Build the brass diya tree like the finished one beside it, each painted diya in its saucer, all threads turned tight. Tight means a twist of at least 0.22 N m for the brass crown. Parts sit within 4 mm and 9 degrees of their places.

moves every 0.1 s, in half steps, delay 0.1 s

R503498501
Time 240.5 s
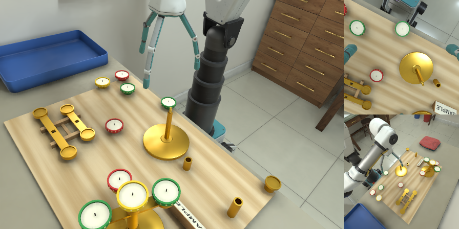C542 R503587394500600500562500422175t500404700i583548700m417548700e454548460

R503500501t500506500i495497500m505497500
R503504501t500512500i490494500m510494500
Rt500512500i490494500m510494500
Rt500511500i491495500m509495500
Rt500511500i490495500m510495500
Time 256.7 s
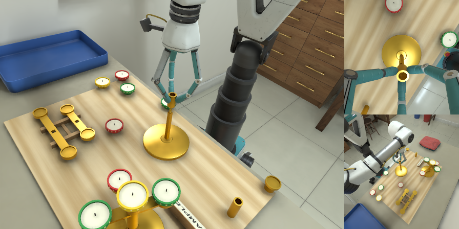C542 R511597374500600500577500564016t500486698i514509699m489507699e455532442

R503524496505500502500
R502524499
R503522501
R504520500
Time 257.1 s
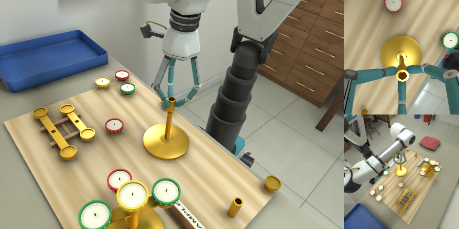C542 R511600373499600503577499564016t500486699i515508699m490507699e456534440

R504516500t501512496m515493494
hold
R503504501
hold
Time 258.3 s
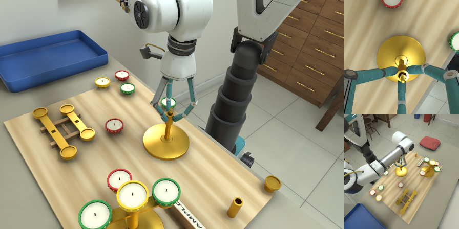C542 R511614373499600503577499564016t500486699i514508699m489506699e457539440

R503580501
R503560501t501509497i486491494m511495496
R503538501t500503499i495497498m504498499
R503520501t500499500i501500500m499500500
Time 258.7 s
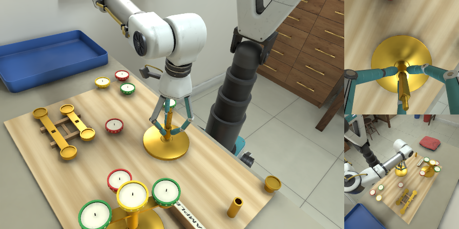C542 R511627373499600503577499564017t500486699i514508699m489507699e457546441

R503508501t500499500i501501500m499500500
Rt500498500i501501500m499501500
Rt500498500i501501500m498501500
Rt500494500i505502500m494504500
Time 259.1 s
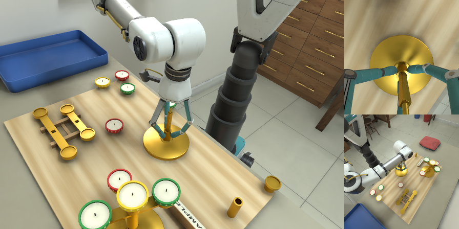C542 R511629373499600503577499564021t500483699i516510699m487507699e458547441

Rt500493500i506503500m492504500
Ri503502500
Ri501501500m497502500
R503484501
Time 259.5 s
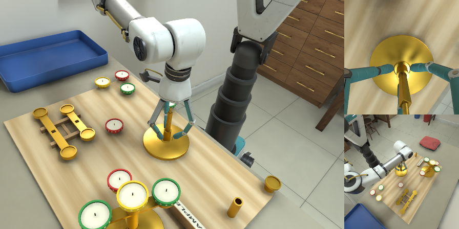C542 R511629373499600503577499564035t500476699i521512699m479512700e458547441

R503460501
R502424499
R502392499t500499501m499500500
R497368499
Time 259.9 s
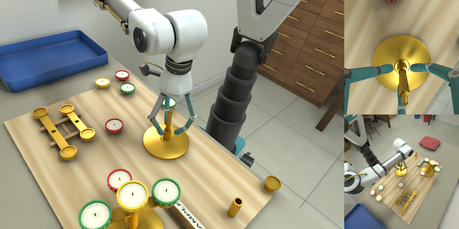C542 R511622373499600503577499564036t500476699i521513699m479512700e457545441

R487358501
R460372502
R423398501500498500500
R387434503
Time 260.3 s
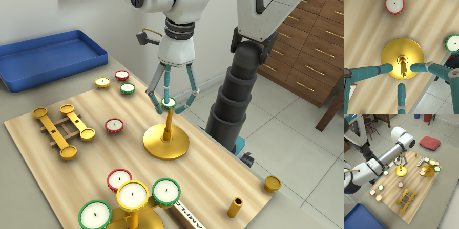C542 R508602373499600503577499564037t500475700i521513699m478512700e456536441

R364466502
R351494502500498500500
R348514502
R350528501498498501500
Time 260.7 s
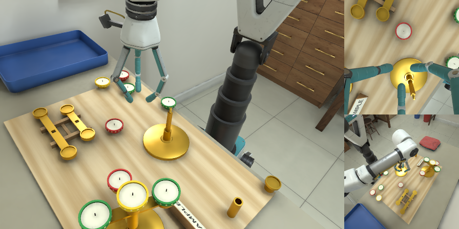C542 R487597373500600503576498565037t500475700i521513699m478512700e451531451

R352540501e483506553
R354548500496498502500
R357556501
R360564502
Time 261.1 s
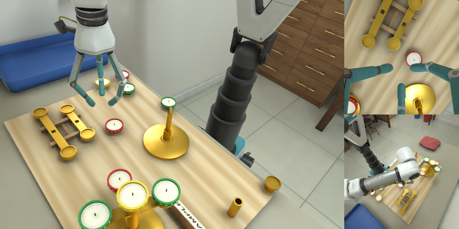C542 R463603373500600502576499565037t500475700i521513699m478512700e448533459

R364572502498498501500
R374582503
R385592502496498502500
R410592502
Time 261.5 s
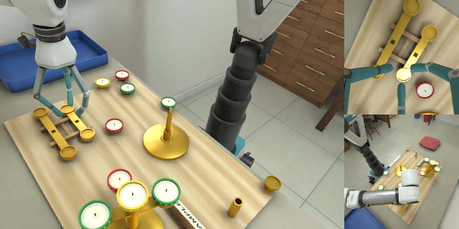C542 R442615373501600501575499566037t500475700i521513699m478512700e448536461

R439584502
R467560502
R487534501
hold
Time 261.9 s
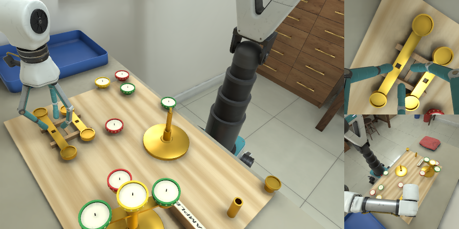C542 R432627373500600500575500566037t500475700i521513699m478512700e449542460

hold
hold
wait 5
R503506501
R503518501
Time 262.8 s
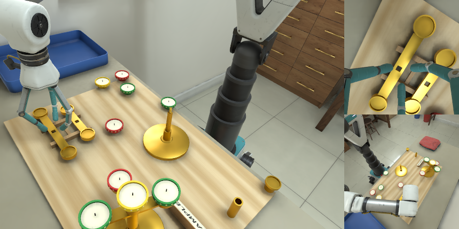C542 R431629373500600500575500566037t500475700i521513699m478512700e449543460

R504530500
R504532500t500504500i498498500m503499500
R503526501t500506500i496497500m505498500
R503516501t500506500
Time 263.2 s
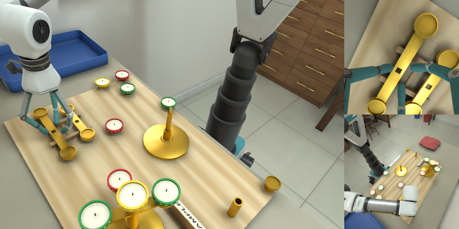C542 R432632373500600500575500566036t500476700i521512699m479512700e449545460

Rt500502499i499500500m501499500
Rt500506497i496497498m504497498
R503500501t500510496i491494496m509494496
Rt500513496i487492495m513492495
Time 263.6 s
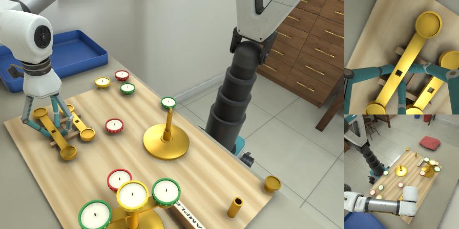C542 R431635373500600500575500566029t500478700i518510699m483511699e450546460

Ri490493497m510492497
Rt500513497i495493498m505492498
Rt500512497i498492499m502492499
Rm501491498
R503494501i499491498
R507478501
